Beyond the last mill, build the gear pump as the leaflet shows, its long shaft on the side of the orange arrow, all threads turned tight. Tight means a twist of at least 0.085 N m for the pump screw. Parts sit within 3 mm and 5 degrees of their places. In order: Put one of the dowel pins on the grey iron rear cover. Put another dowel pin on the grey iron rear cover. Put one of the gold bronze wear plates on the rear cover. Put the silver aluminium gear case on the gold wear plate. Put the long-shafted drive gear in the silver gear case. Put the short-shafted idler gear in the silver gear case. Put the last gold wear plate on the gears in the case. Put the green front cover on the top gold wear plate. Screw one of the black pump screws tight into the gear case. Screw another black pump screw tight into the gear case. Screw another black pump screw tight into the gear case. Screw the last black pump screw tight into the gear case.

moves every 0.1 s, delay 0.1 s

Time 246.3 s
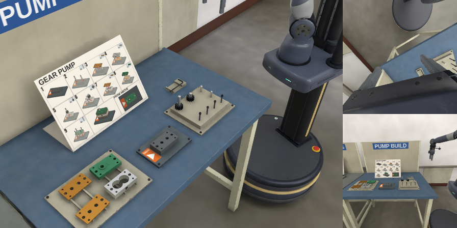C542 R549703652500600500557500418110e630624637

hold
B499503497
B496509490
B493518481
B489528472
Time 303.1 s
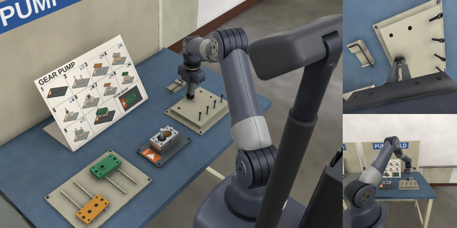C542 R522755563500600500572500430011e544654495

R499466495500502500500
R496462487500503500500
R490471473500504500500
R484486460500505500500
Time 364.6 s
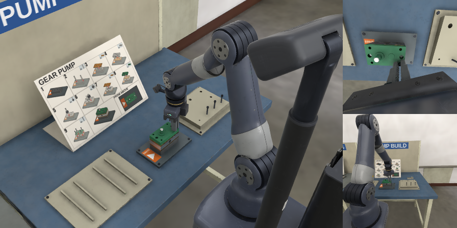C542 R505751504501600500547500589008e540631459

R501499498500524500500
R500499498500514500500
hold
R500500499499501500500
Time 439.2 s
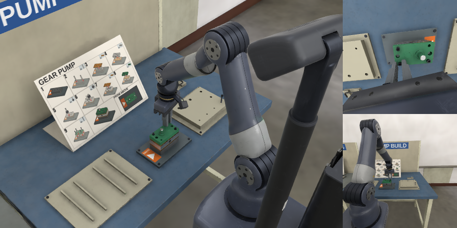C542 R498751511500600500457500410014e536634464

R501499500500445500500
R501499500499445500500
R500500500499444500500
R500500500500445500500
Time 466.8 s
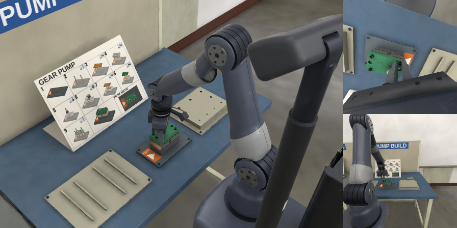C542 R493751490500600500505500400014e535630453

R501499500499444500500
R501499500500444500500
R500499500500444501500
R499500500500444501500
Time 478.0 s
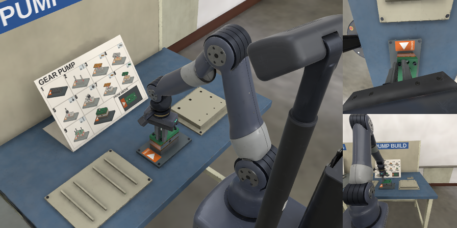C542 R493752490500600501407500536014e535630453

R501499500499444500500
R500499500500444500500
R501499500500444500500
R501500500500445500500
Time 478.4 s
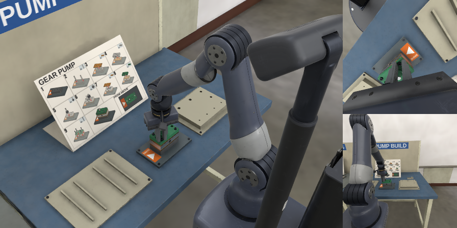C542 R493751490500600501416500445014e535630453

R501500500499445500500
R501499500499445500500
R500499500500444500500
R499500501500443501500
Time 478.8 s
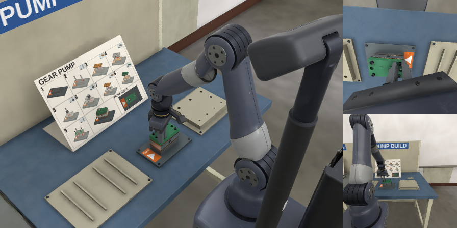C542 R493751490500600500473500404014e535630453

R500500500500444500500
R501500500500445500500
R501499499500444500500
R500499500500444500500
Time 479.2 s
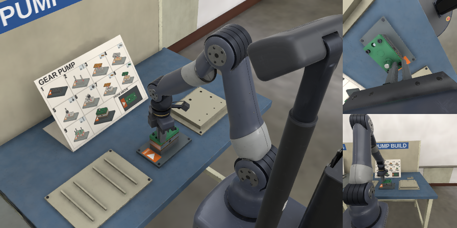C542 R493751490500600500563500422014e535630453

R500500500499444500500
R501500500499445500500
R501500500500444500500
R501499500500444500500
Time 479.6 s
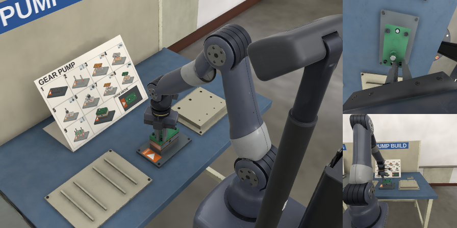C542 R493751490500600499599500483014e535630454

R501500500500444500500
R501500500500452501486
R501500500500488500500
R501499500500528500500
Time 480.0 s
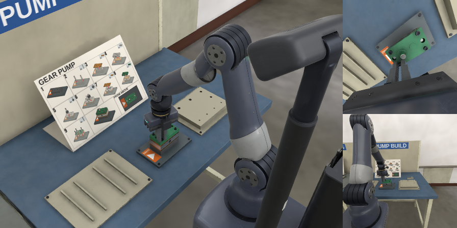C542 R493752490500600500588500548009e535630453

R500499500500547500500
R500499500500551500500
R500499500500551500500
R500499500501551500500
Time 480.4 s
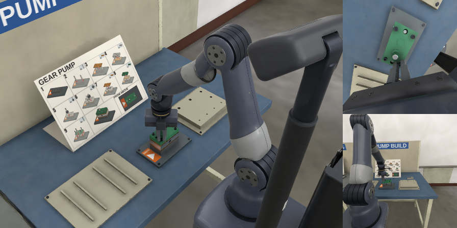C542 R493752490500600499599500486009e535630454

R500499500501550500500
R500499500500551501500
R500499500500551501500
R499499500501551500500
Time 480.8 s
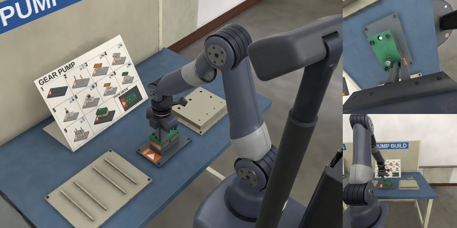C542 R493752490500600499555500417009e535630453

R499499500501551500500
R499499500500547501500
R499499500500530501500
hold
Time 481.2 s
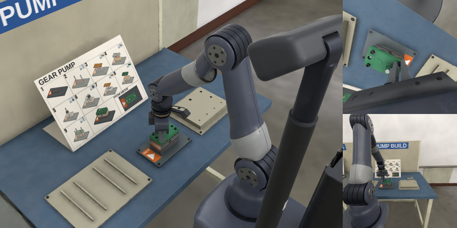C542 R493752490500600500495500400009e535630453

hold
hold
R499499501500523500500
R499499501500546500500
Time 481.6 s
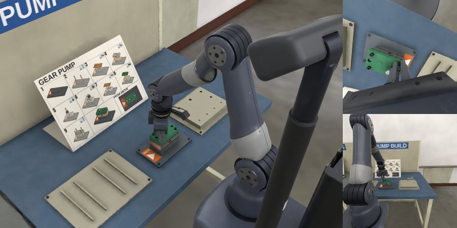C542 R493752490500600500490500401009e535630453

R499499501501555501500
R499499501501555501500
R499499501501556500500
R500499501501557500500
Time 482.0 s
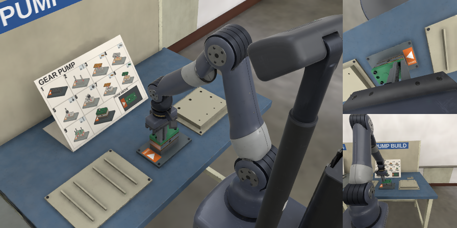C542 R493752490500600500415500447009e535630453

R500499500501556500500
R501499500500555501500
R500499500500556501500
R500499500500552500500
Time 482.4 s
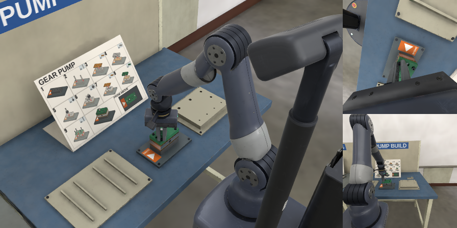C542 R493752490500600500404500527009e535630453

R500499499500533500500
hold
R500499500500502501500
hold
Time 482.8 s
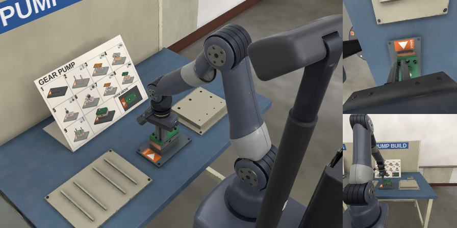C542 R493752490501600500416501554009e535630453

R500499500500504500500
R500499500501521500500
R500499500501537500500
R500499500500529501500
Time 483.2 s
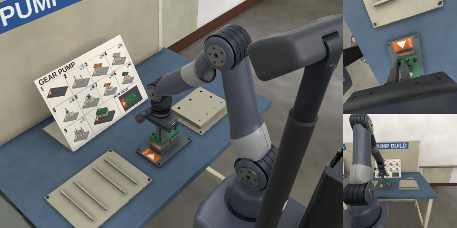C542 R493752490501600500435500576009e535630453

hold
hold
hold
R500499501501521500500
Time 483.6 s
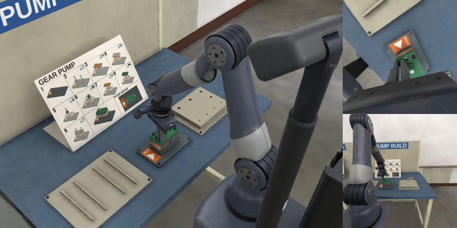C542 R493752490500600500443500582008e535630453

R500499501501539500500
R500500501500530500500
hold
hold
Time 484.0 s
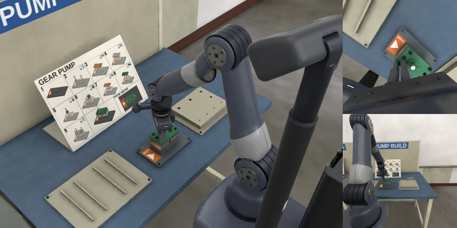C542 R493751490501600500476500597008e535630453

hold
R500500501501512500500
R500500501501522500500
R500500501500526500500
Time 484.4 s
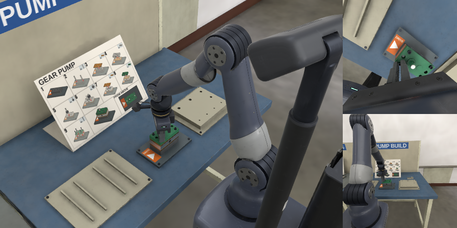C542 R493751490501600500487500599008e535630453

R500500501500526500500
R501500501500526500500
R501500501500526500500
R501500500500527500500
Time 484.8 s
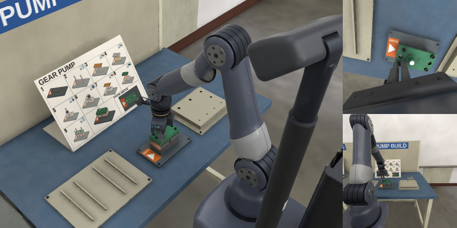C542 R493751490501600499529500596009e535630453

R501500500501525500500
R501500500500515500500
hold
hold
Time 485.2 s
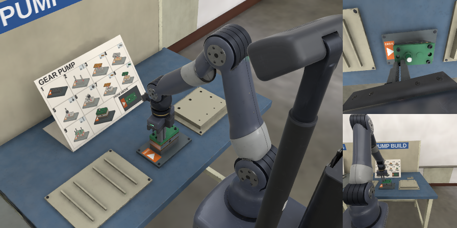C542 R493751490500600499551500586008e535630453

R501500500500499500510
R501500500500500500506
hold
hold
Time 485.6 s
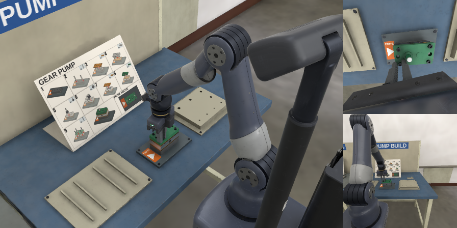C542 R493751490500600499551500586014e535630453

R501498500
R501491500
R501482500
R501473500
R502466499500500500540
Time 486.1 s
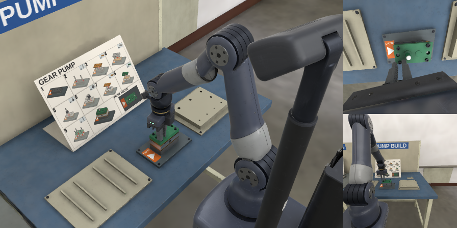C542 R493748490500600499551500586014e537629452

R507459495500500500540
R514456489500500500540
R520459484500500500532
R522466482
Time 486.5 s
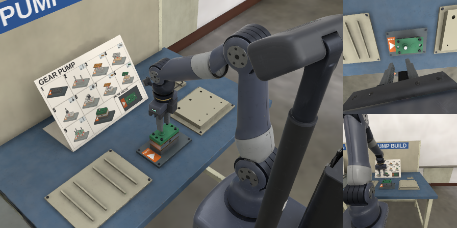C542 R497729486500600500551500586042e552623439

R518475485
R512483489
R506492495
hold
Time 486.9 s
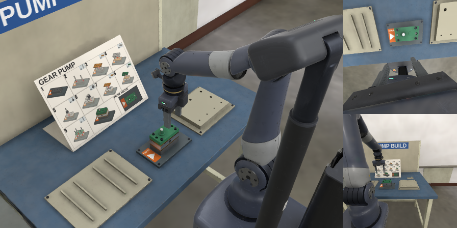C542 R503720481500600500551500586060e559622432

hold
R501500500
hold
hold
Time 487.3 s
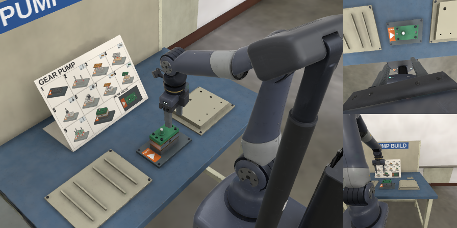C542 R504719480500600500551500586060e560622432

hold
hold
hold
hold
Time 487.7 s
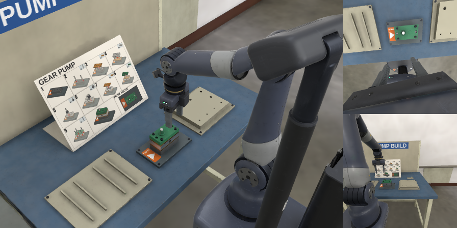C542 R504719480500600499551500586060e560622432

hold
hold
hold
hold
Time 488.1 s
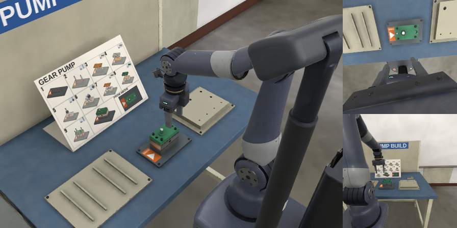C542 R504719480500600499551500586060e560622432

done
